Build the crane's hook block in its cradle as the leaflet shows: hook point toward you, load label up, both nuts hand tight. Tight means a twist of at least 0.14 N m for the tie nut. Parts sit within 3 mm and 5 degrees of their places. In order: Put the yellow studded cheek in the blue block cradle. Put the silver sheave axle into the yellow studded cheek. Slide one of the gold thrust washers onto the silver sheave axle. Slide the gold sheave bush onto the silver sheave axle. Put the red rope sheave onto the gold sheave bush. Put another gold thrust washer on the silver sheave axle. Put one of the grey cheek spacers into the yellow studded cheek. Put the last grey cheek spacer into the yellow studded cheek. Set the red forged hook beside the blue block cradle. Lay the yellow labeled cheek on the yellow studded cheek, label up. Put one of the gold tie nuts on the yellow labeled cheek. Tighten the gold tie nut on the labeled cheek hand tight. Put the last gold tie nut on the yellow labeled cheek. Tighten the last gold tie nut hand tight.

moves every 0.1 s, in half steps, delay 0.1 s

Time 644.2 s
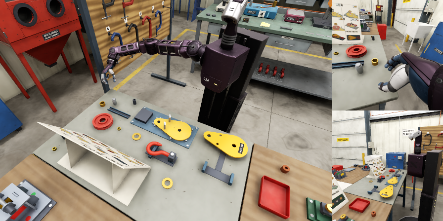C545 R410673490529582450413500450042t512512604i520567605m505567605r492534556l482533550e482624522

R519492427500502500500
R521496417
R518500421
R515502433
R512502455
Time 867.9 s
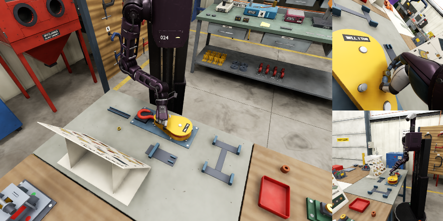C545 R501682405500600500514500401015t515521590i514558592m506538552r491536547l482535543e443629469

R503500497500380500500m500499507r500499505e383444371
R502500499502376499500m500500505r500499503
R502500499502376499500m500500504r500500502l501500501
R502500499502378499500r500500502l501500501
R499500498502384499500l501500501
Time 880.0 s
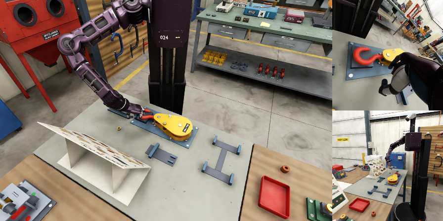C545 R457671406501600500593499536019t514517590i514562592m505536562r491534555l482532550e402581428

R395558502498486501500
R418562503501490502500
R441556501501492502500
R463540502
R478526501
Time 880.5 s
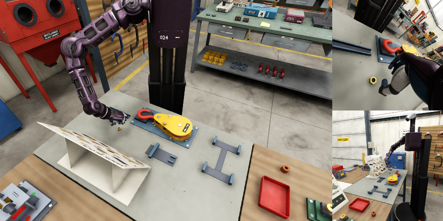C545 R437685407501600500590499543019t514517590i514562592m505536562r491534555l482532550e404588430

R489512501
R496506500
hold
R503500501
hold
hold
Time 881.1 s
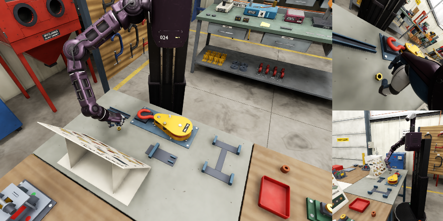C545 R435686407500600500590500544019t514517590i514562592m505536562r491534555l482532550e405589430

R503510503
R504520505
R505526506500498500500
R504528505
R503532503
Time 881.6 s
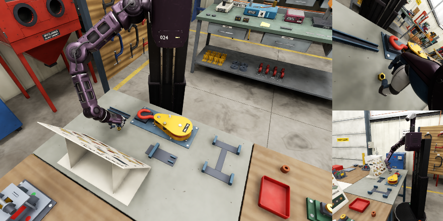C545 R436692407500600500590500544019t514517590i514562592m505536562r491534555l482532550e407593430

R503534501
R503528501
R503516501
R502506499
hold
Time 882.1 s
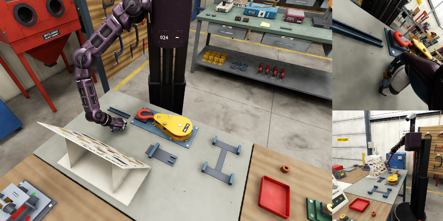C545 R436697407501600500590499544019t514517590i514562591m505536562r491534555l482532550e411598429

hold
Rt501505500i501495500
R501502502
Ri500495500
R503504501t500502500i500496501
Ri500496501
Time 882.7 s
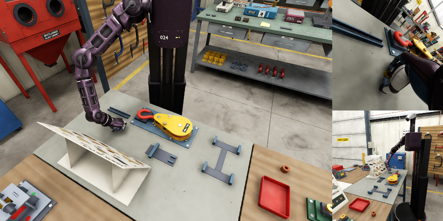C545 R436698408500600500590500544012t515522590i514556591m505536562r491534555l482532550e411598429

Rt500502500i500496501
R500502500t500503500i500496501
Rt500504500i500496501
R500496500t500500499i500499500e497492495
R500490500t500503498i500497498m500500498r500500498l500501499
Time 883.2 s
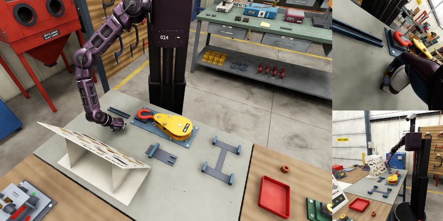C545 R436697408501600500590500544008t514524591i515552592m505536562r491534555l482532550e411598429

R502484499m500500497l500500498
R503478501t501504499i501496498r500500497
R501470502m500500497l501500498
R503466501t500503499r500500498l501500498
R503470501m500500497r500500498
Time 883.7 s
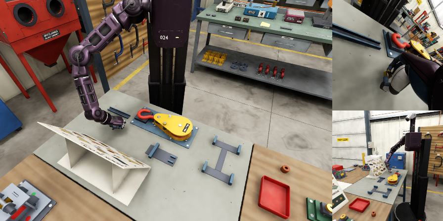C545 R436692407500600500590500544007t515524590i515552591m505536558r492534552l483533547e407593430

R502476499r500500498l500500498
R502486499
R501494502m500501498r500501498l500501499
hold
hold
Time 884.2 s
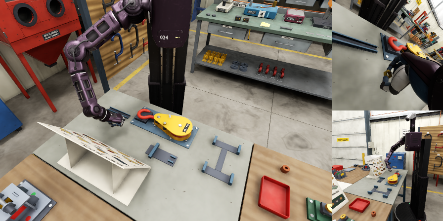C545 R436688408500600500590500544007t515525590i515552591m505537555r492534549l482533545e405590430

Rr500501499l500501499
hold
R504496500
R519478502500496500500
R536458507498490501500
R558444511498476501500
R572440513501462502500e499468474
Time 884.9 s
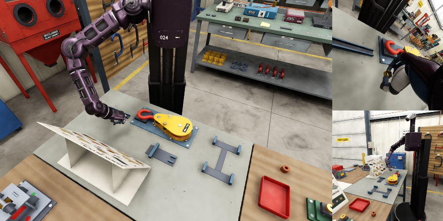C545 R442681409500600499586500552008t515525590i515552591m505537554r492535548l482535544e403586430

R587444512503452501500e516482458
R594454513502448499500e529496449
R601468517502446499500e544510442
R602480516500446500500e558520435
R607488517500446500500e574526431
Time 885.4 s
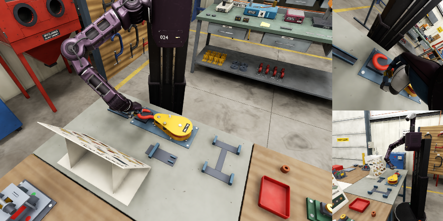C545 R466671412500600499554501584008t515525590i515552591m505537554r492535548l482535544e412585416

R607494517502448499500e587528431
R607496517502448499500
R605500517500448500500
R605506517500448500500
R598514516500454500500
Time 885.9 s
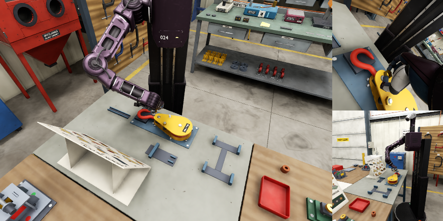C545 R493670416500600500509500600008t515525590i515552591m505537554r492535548l482535544e438593400

R584522514500466500500e606522477
R565526512500476500500e591508482
R543524507e561504489
R526518503499496498500
R512510503
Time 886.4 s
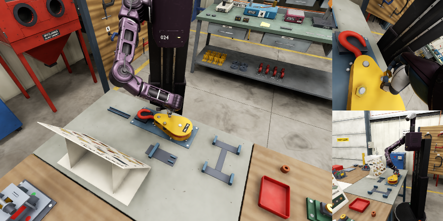C545 R508676419500600500490500600008t515525590i515552591m505537554r492535548l482535544e458597397

hold
hold
hold
R503504501
R504508500499500503500
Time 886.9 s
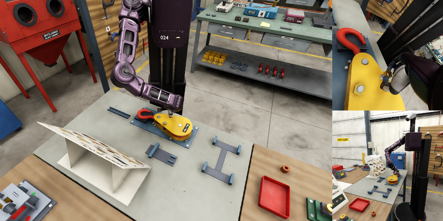C545 R509677419501600500490500600008t515525590i515552591m505537554r492535548l482535544e459598397

R503508501
R503508501
R501506502
R501506502
R501506502
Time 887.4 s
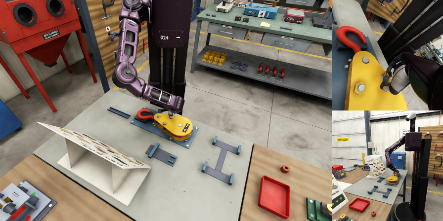C545 R509679419500600500490500600008t515525590i515552591m505537554r492535548l482535544e460599398

R503506501
hold
hold
hold
R500502500t501507497i501491496
R500504500t502513495i503486493
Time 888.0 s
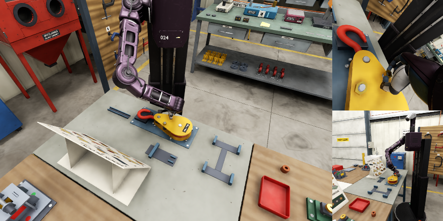C545 R509680419500600500490500600007t515525590i515552591m505537554r492535548l482535544e460599398

R502506499500502500500t502516492i503484490
R503506501499506498500m500500499r500501499l500500499
R502502499499516498500t501516493i503484491
R500500500500532500500t501515493i502485491
R500502500500564500500i501485492m500500499
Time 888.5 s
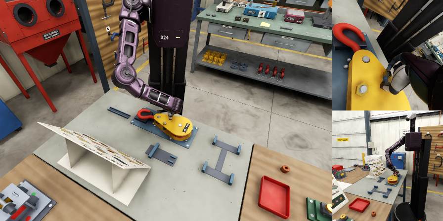C545 R509681419500600500502500600007t515525591i515552592m505537554r492536548l482535543e457600399

R502502499500594500500t502514494i503486492e422504523
R502502499500610500500t501513494
R500502500500614500500i501487493
R499502498500612500500t501512494
R500502500502610499500t501511495i503488494
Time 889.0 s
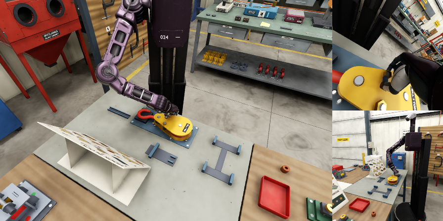C545 R509681419499600499581501559007t515525591i515552592m505537553r492536548l482535543e437602408

R503502501501608497500
R502502504501612497500
R502500504500614500500i499489494
R502500504498616501500
R501502502498614501500t502510496i499490494
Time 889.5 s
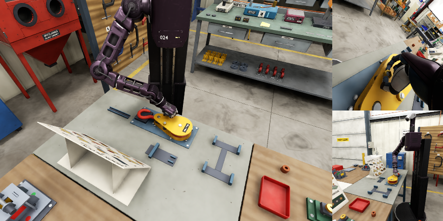C545 R509681418500600500594500466007t514525591i516551592m505537553r492536548l482535543e426617440

R500502500498616501500
R500502500498616501500t502509496i501491495
R499502503498612501500e595536633
R499500503499576503500
R499500503501534502500
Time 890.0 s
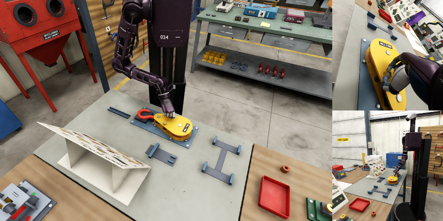C545 R509681418500600500530500405007t515525591i515552592m505537553r492536548l482535543e443628474

Rt501509496i502489494
hold
Rt500508497i501491495
R501502502500498500500t500503499i500496499
R501500502500496500500t500499500i500501500
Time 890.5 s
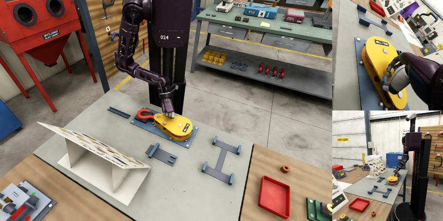C545 R509681418500600500527500404007t516525591i515552592m505537553r492536548l482535543e444628475

R501500502501492502500t500497500i500503500
R500500500501486502500t499494501i499505500
R502502499500450500500t499495500i499506499m500499504r500498502l500499502
R504502498500406500500t499498500m500499506r500498503l500499504
R504500498500380500500i499502500m500499506r500498504l501498504
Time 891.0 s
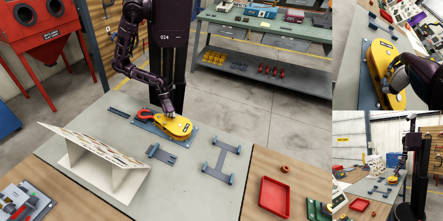C545 R509681419499600499559500420016t515519591i514559591m505536556r492534549l482534545e434626464

R503500497502376499500m500500505r500499505l500500502
R504500498502374499500t499500500i500499500l500500501e460426314
R502500499502376499500m500501502r500501503l500500501
R500500500502382499500r500500501
R498498496503384501500m500500501r500500501l500500501e562412339
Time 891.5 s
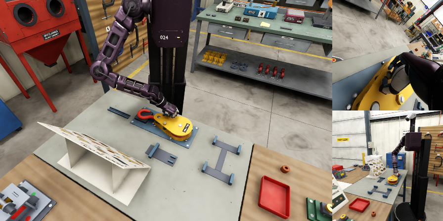C545 R510681419500600499599500515016t514520591i514559591m505537562r492534555l482533548e428608420

R497498495501386502500l500500501
R501498497503388501500l500500501
R503498503503384501500l501500502
R503498505503380501500
R503498505503376501500
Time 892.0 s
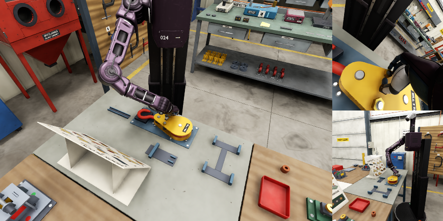C545 R509681418501600499539500592015t514520591i514559591m505536562r492534555l482533550e449599400

R503498503501372502500e613492476
R504498500501400502500
R504498500501446502500
hold
hold
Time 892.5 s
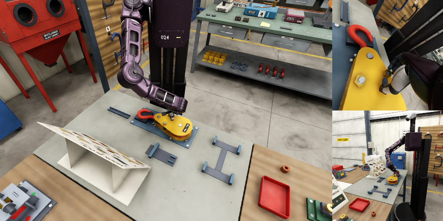C545 R509681419500600501473499596015t514520591i514559591m505536562r492534555l483533550e466598397

hold
hold
R503500501498510501500t500505499i500495500
R501500502500518500500
R499500503500516500500t501504500i501495500
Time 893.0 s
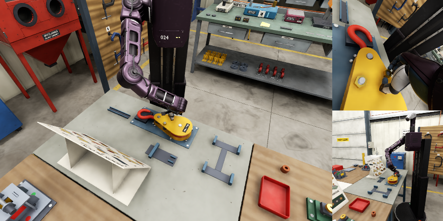C545 R509681419500600500479500598010t514523590i514555592m505536562r492534555l483533550e464598397

R501500502500508500500i501496500
R501500502500508500500t500500499i500498499
R503500501500518500500t501510495i502489494m500500498r500500498l500500498
R503500501500556500500t502520489i504481487m500500497e453500504
R502500499500594500500t503523486i505478484r500500497l500500498
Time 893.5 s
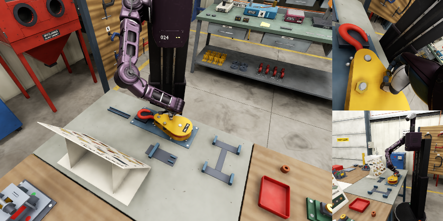C545 R509681419500600500500500600007t515525590i515552591m505536560r492534554l482533549e459599398

R500500500500614500500t503522487i505479485m500500497l500500498
R500500500500620500500t503523487i505478485r500500498e400500531
R500502500500620500500t502521488i504479486m500500497r500500498l501500498
R502500504500620500500t501519489i504480487r500500498e405532575
R502502504500618500500t501516491i504482489m500500497r500500498l500500498e406564621
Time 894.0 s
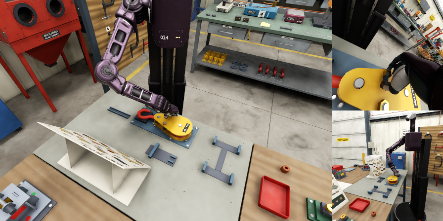C545 R509681418500600500586500550006t515525590i516552592m505537556r492533551l483533546e435601408

R502502504499620498500t501514492i502485491r500500498l500500498
R502500504499620498500t501513494i502487493m500500498
R502500504500620500500t501511495i502488494m500501498r499501498l500501499
R501500502498622501500t501510495i501489494l500501499
R500502500498624501500t501509496i502490495
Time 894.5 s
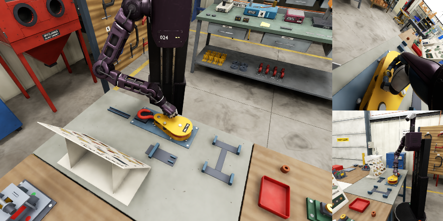C545 R509681418501600501586500449007t514525591i515552592m505537553r492534548l482534544e427621449

R500502500499622503500t501508496i501491495r500501499l500501499
R498502501499614503500
R499502503499574503500r500501500e574516585
R499500503499532503500r500501500
Rt501509496i502489494
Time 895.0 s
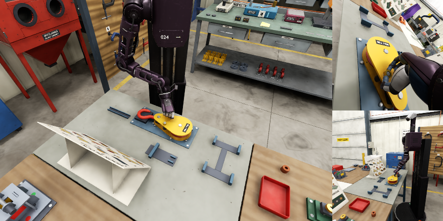C545 R509681418500600500527500404007t514525590i515552592m505538553r492535547l482535543e445628476

hold
Rt501507497i502492496
R501500502501498502500t500502499i501497499
R501500502501494502500t499499500i500501500
R501502502500492500500t499496500i499503500
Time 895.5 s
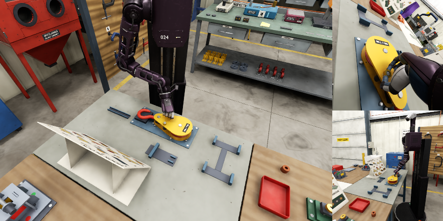C545 R509681418500600500528500404008t515525590i515553592m505538553r492536547l482535543e445628476

R500502500500484500500t499494501i499505499
R504500498500446500500t499496500i499506499m500499504r500500503l500500502
R505500497500402500500m500498506r500499503l500499503
R504500498500380500500i500501500m500499506r500499506l501498505
R501500497502376499500m500500505r500499504l500499503
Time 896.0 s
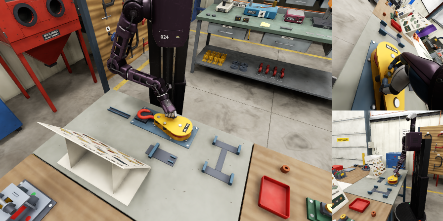C545 R509681419500600499577500436016t514520590i514560591m505536558r492535551l482534546e430623457

R502500499502376499500m500501504r500500503l500500502
R502500499502376499500r500500502l500500501
R500500500503378501500l500500501
R498500496503380501500l500500501
R497500495501380502500r500500501l500500501
